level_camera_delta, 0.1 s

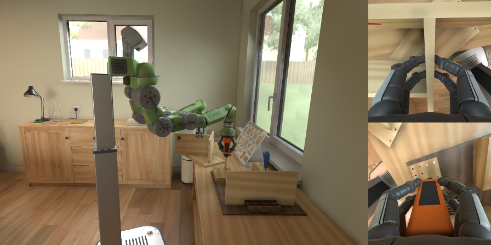R 281 447 1304, -1 100 -4, 97 0 -26, 30, tips 19 -23 145, 18 23 145, -18 26 146, -18 -25 146. L 134 454 1638, 2 100 1, -26 1 -97, 7, tips 19 12 145, 18 -11 146, -18 -10 145, -18 14 145. Base. Camera 1362, 0 20 98, 100 -1 0

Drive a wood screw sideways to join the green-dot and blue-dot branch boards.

R501505501500500500485t499535482i501451467m501449470r501550469 L499521498498500502493t500466477i500548460m500545463r500452463 B500500500
